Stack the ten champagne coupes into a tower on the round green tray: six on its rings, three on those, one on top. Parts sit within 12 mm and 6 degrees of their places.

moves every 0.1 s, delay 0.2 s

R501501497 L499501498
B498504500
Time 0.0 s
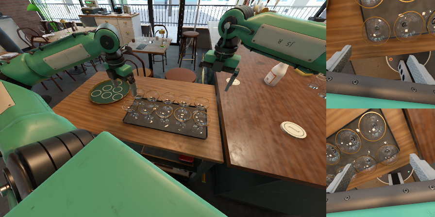C548 R553572349501600500584499446110e608527272 L454583354498600501585502447110e366550321

B494515500
B488529500
B482542500
B478550500
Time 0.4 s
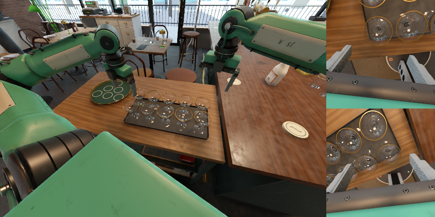C548 R553573349500600500584500446110e606527272 L454583354498600502585503447110e364551321

B476554499
B476553499
B478547499
B483537499
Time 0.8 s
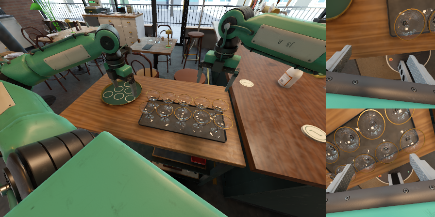C548 R555572349501600500584499446110e610527271 L455583354499600501585502447110e369550321

B489523499
B495509499
hold
hold
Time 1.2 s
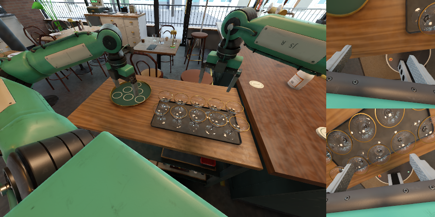C548 R557572349501600500584499446110e613528271 L457583354499600501585502447110e372548322

hold
hold
hold
hold
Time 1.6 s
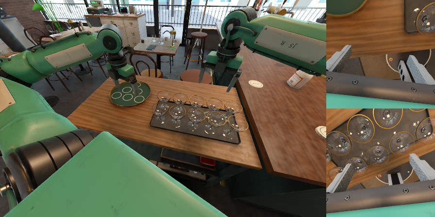C548 R556573349501600500584499446110e611528271 L456583354498600501585502447110e370549322

R501500497
L501499497
hold
R500501497 L499501498
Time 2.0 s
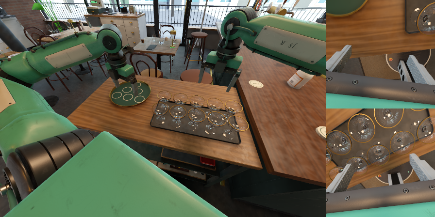C548 R556573349501600500584499446110e611528271 L456583354498600501585502447110e370549322

R503501490 L503502500
R506500481 L509503503500501500500
R511500469 L516505506500503500500e518478518
R514500458 L522507508500506500500e523476522
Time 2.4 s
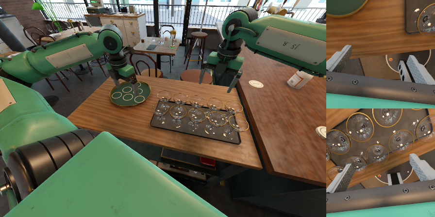C548 R557573346501600500584499446110e614528269 L458584355498600501585502447110e371547323

R516500451 L526509511500508500500e526477525
R517500447 L528509513500508499500e530478526
R518500445 L528510513500508499500
R518500445 L528510513500508500500
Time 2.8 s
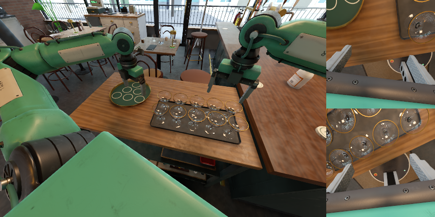C548 R563573327501600501584500446110e627528257 L468588361499600501579502439110e378540330

R518500444 L528510513501508500500
R518500444e521505469 L528510513501507499500
R518500445e520506467 L528510513500507499500
R517500445e518507466 L528511513500508499500
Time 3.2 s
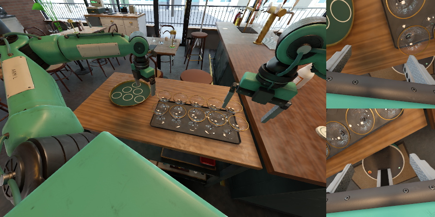C548 R571573305501600501584500446110e639529239 L479592367499600501571502430110e389533338

R518501445e517508463 L528512513500508500500
R518500444 L527512513500508500500
R517500446 L526513512500508500500
R516500450 L524514511500508499500
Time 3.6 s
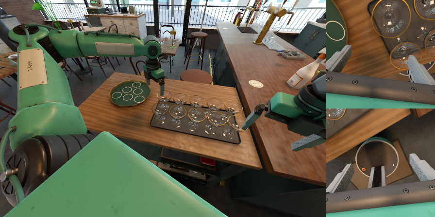C548 R578573282501600501584500446110e647530219 L491597374499600501563501422110e401530345

R514499456 L519513509500507499500e531500515
R512499463 L515513506500507499500
R509500471 L510511504501507500500
R507500478 L506510502501506500500
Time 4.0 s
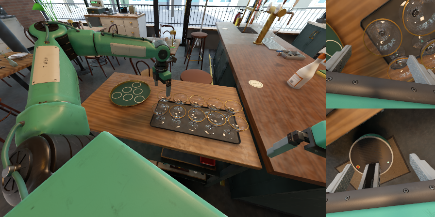C548 R584573265501600501584500446110e651534200 L499603379500600500554500416110e410529349

R504500485 L503507500500505500500
R502500490 L502505499
R501500494 L501502498500501500500
hold
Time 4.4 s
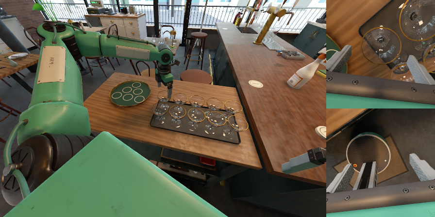C548 R586573258501600500584499446110e652536193 L501606380500600500548500412110e412530351

hold
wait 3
R501500497 L500500497
L500500496
R500501497
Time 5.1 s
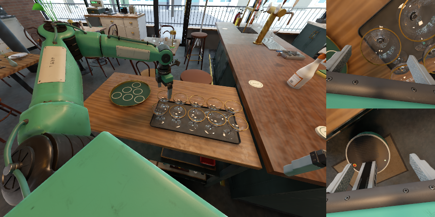C548 R586573258501600500584499446110e652537192 L501606380500600501547500412110e412530351

hold
hold
R500500498 L500502499
L500508499
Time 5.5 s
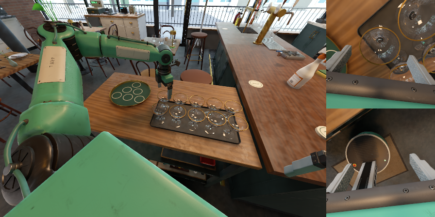C548 R586573258501600500584499446110e652537192 L501606379500600501547501412110e412530351

L500515500
L500519500
L500520499
L500517498
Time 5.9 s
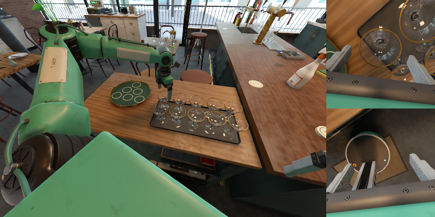C548 R586573258501600500584499446110e652537192 L501610380500600501547501412110e412532352

L500513498
L500508498e514504506
Re500498512
L500500498
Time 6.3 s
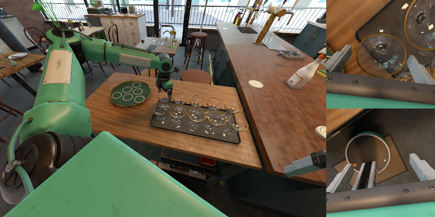C548 R586573258501600500584499446110e652537192 L501617380500600500547500412110e413534353

hold
L500501498500500500474
R500500498 L500500498
hold
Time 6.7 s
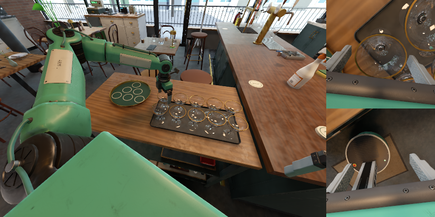C548 R586573258501600500584499446110e652536191 L501617380500600501547501412107e413534353

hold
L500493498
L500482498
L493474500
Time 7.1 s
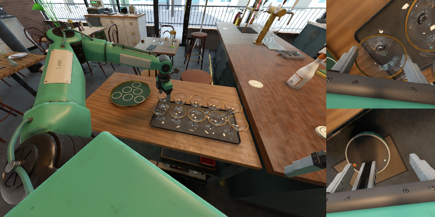C548 R586573257501600500584499446110e652536191 L501617380500600500547500412087e413534352

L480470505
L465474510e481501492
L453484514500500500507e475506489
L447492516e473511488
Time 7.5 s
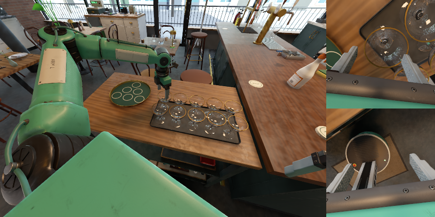C548 R586573257501600500584499446110e651536191 L496607382500600501547500412087e405532348

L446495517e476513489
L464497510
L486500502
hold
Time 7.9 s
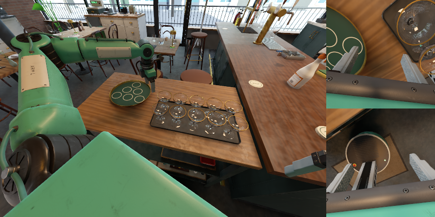C548 R586573257501600500584499446110e652536191 L475603389501600500547500412084e390538340

R501502498 L501500498500500500526
L506499496
L515498493
L528497489
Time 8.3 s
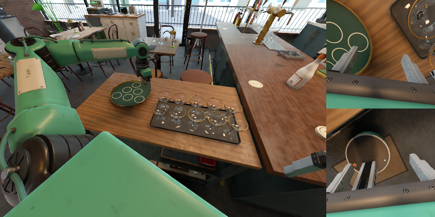C548 R586573257501600500584499446110e652536191 L473603389501600500547500412107e390538341

L538495485
L542496483e545484522
L543498484
L537503486500500500500
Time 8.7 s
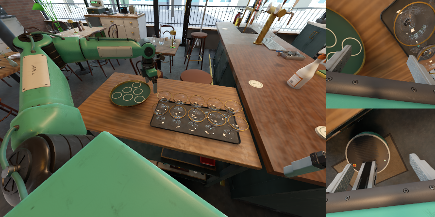C548 R586573257501600500584499446110e652536191 L486602385501600500547500412110e400533346

L530510488
L519514492
L509515495500500500500
R500500498 L502512497
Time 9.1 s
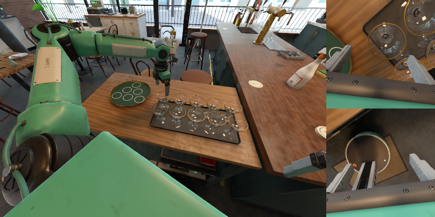C548 R586574257501600500584499446110e652536192 L500604380500600500547500412110e411531351

L500508498
hold
L500501498
hold
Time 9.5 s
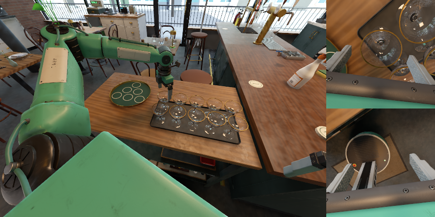C548 R586573257501600500584499446110e652536191 L502609380500600500547500412110e412532351

hold
L500502498
L500510497e514503506
L500519497
L500520497
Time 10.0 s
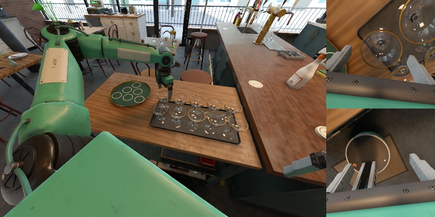C548 R586573257501600500584499446110e652536191 L502609380500600500547500412110e412532352

L500517498
L500510498
L500505498
hold
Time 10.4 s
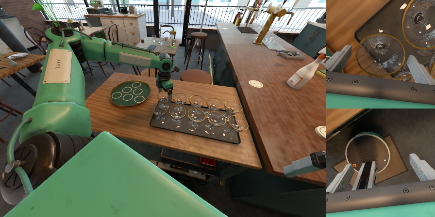C548 R586573257501600500584499446110e652536191 L502617379500600500547500412110e414534353

hold
L500500498500500501474
hold
hold
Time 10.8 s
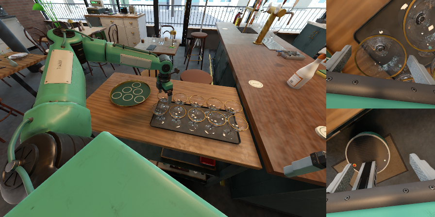C548 R586573257501600500584499446110e652536191 L502617379500600500547500412110e414534353

hold
L499498498
L499489498
L496478499
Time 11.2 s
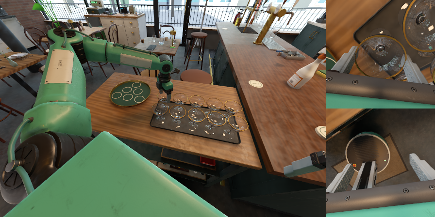C548 R586573257501600500584499446110e652536191 L502617379500600500547500412086e414534353

L485470503e496494497
L470469508500500500500e485497493
L458474513e477503490
L451483515e474509489
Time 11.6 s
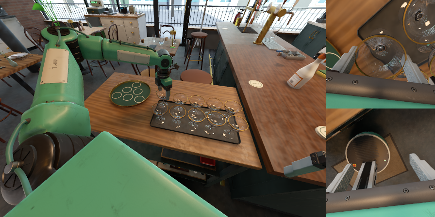C548 R586573257501600500584499446110e651536191 L497608381500600500547500412087e407532349

L447490517e475513489
L446493517e476513488
L447496516e480517490
L446497516e483518491
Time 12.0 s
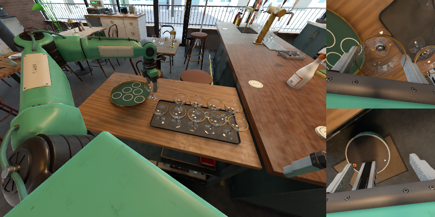C548 R586573257501600500584499446110e652536191 L477602388500600500547500412087e390537341

L446500517
L446501517
L446502517
L446502517
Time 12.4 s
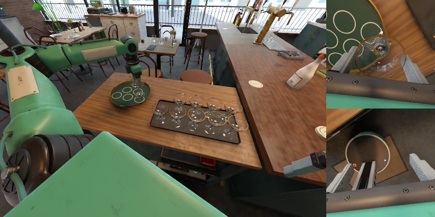C548 R586573257501600500584499446110e652536191 L454601396500600500547500412087e378546332

L447503516
L448505516
L451507515
L455509514
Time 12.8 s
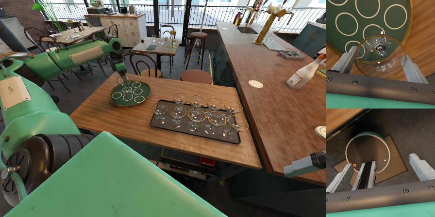C548 R586573257501600500584499446110e652536191 L432603403500600500547500412087e372553325

L463510511
L471511508
L480511505
L487511502
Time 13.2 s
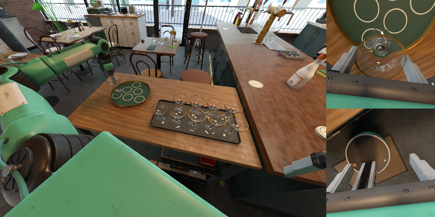C548 R586573257501600500584499446110e652536191 L414607410500600499547500412087e369555322

L494508500
L498505499
hold
hold
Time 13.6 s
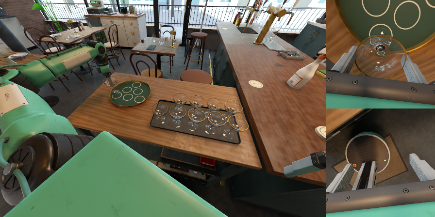C548 R586573257501600500584499446110e652536191 L409611411500600500547500412087e369556322

hold
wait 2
L501499497
hold
hold
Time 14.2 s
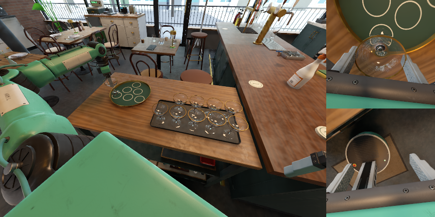C548 R586573257501600500584499446110e652536191 L409611412499600500547500412087e369556322

hold
L500505497
L500511497
L500514496
L500511497
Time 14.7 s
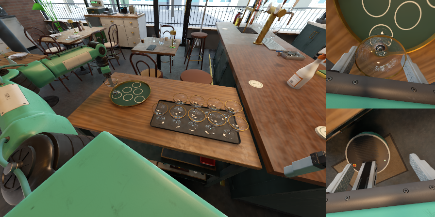C548 R586573257501600500584499446110e652536191 L409613411500600500547500412087e369556322

L500507497
L500503497500500500524
hold
hold
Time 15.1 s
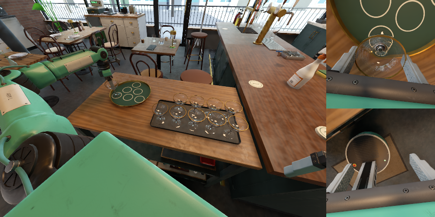C548 R586573257501600500584499446110e652536191 L409617411500600500547500412088e369556322

L500500498
hold
hold
hold
L500489497
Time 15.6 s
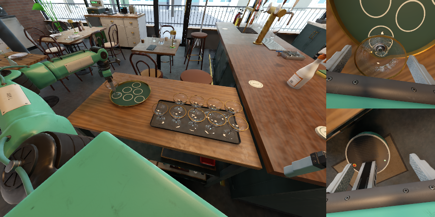C548 R586573257501600500584499446110e652536191 L409618411500600500547500412110e369556322

L501477496
L507466493
L515464487500501500500
L528471479500502500500
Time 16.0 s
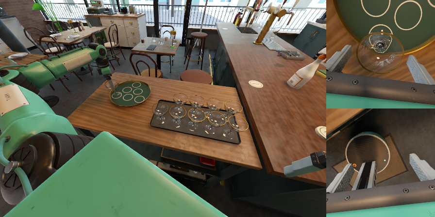C548 R586573257501600500584499446110e652536191 L410609410500600500547500412110e369556322

L539483471
L545491467e513489514
L547494466500501500500e514486516
L547496466
